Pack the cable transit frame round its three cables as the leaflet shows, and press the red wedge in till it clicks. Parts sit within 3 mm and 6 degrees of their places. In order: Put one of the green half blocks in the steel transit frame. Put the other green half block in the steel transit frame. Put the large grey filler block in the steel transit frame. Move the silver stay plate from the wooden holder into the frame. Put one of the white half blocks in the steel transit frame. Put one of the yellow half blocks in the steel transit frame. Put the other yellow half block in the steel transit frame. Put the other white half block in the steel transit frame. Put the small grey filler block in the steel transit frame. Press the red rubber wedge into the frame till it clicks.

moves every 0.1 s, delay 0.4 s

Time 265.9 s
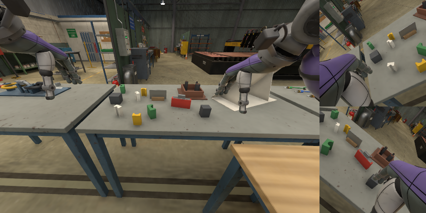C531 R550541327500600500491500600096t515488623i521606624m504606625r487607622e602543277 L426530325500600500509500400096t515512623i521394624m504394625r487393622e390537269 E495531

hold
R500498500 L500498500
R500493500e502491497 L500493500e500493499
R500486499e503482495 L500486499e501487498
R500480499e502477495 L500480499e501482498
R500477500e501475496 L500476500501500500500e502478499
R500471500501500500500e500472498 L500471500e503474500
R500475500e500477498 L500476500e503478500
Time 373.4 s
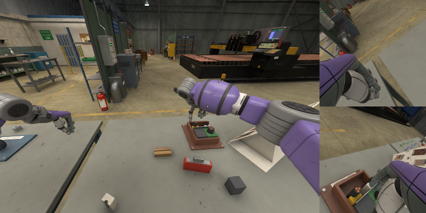C531 R543591368500600500583500556056t515511624i524582626m506582625r490540566e575544300 L390590342500600500505500400000t515456624i524447626m506449625r490459560e375554246 E495531

R476500470499473500500
R475501469499473500500
R475500470500473501500
R475500470500473501500
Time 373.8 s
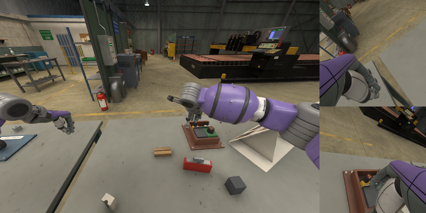C531 R532590355500600500553500585056t515511624i524582626m506582625r490540566e584543295 L390590342500600500505500400000t515456624i524447626m506449625r490459560e375554246 E495531

R475500470499472501500e509498494
R475500471499472501500e507497495
R476500472500473500500e505499496
R476500473500474500500e504500497
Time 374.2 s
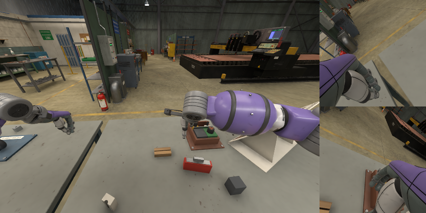C531 R521590341501600500515499599056t515511624i524582626m506582625r490540566e589544292 L390590342500600500505500400000t515456624i524447626m506449625r490459560e375554246 E495531

R474501474499473501500e501500499
R474500476499473501500
R473500476499472500500
R473500476500472500500
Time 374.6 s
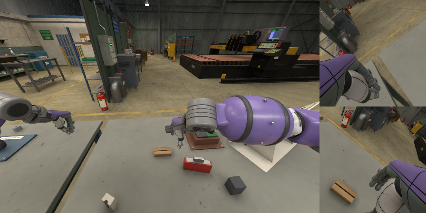C531 R510590328501600501473500596056t515511624i524582626m506582625r490540566e592543290 L390590342500600500505500400000t515456624i524447626m506449625r490459560e375554246 E495531

R474500477500474501500
R473500475499473501500
R473502474499473500500
R474505472500473500500e486499510
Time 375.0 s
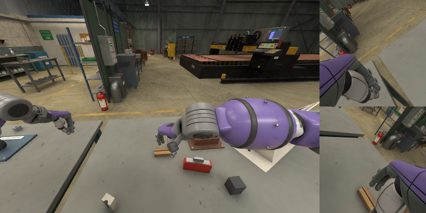C531 R499590317501600500436500577056t515511624i524582626m506582625r490540566e590543291 L390590342500600499505500400000t515456624i524447626m506449625r490459560e375554246 E495531

R478509469500474501500
R481512465499473501500
R486520465499473500500
R490526470500473500500
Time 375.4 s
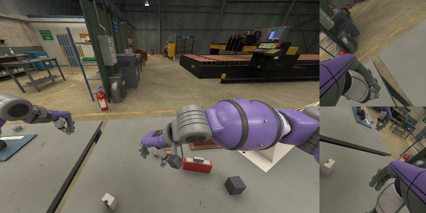C531 R487591306501600500411500545056t515511624i524582626m506582625r490540566e584543295 L390590342500600499505500400000t515456624i524447626m506449625r490459560e375554245 E495531

R495526480500478500500
R498521491499484500500
R500512497499491501500
hold
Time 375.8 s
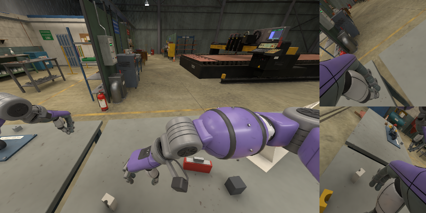C531 R481599291500600500400500505056t515511624i524582626m506582625r490540566e579548298 L390589342500600500505500400000t515456624i524447626m506449625r490459560e375554245 E495531

R500500500500500500500
hold
B499500500
B490500500
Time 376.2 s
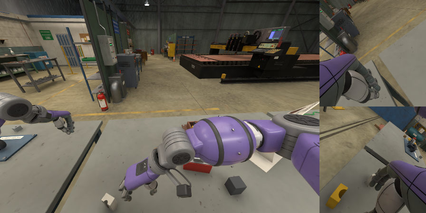C531 R480605289499600500401499490056t515511624i524582626m506582625r490540566e578551297 L390589341500600500505500400000t515456624i524447626m506449625r490459560e375554245 E495531

B477500500
B468499500
B469499501
B481500501
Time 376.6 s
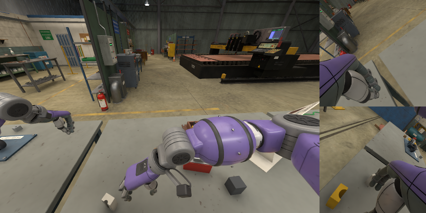C531 R480605288500600499401500490056t515511624i524582626m506582625r490540566e578551296 L390590341500600499505499400000t515456624i524447626m506449625r490459560e375554244 E495531

hold
hold
hold
hold
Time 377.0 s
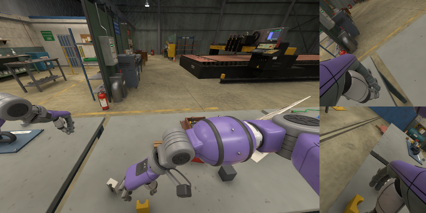C531 R480605289500600500401500490056t515511624i524582626m506582625r490540566e577551300 L390589342499600500505500400000t515456624i524447626m506449625r490459560e375554247 E495531

hold
hold
hold
E497504
